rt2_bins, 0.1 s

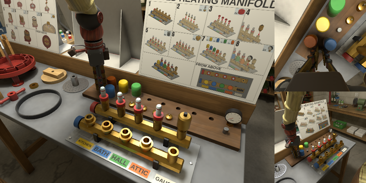R 636 -58 898, 0 0 -100, -91 -42 0, 13. Base. Camera 86 -332 1322, 78 17 -60, 21 -98 -2

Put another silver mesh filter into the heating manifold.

0 127 128 138 128 128 128 255 128 128 128
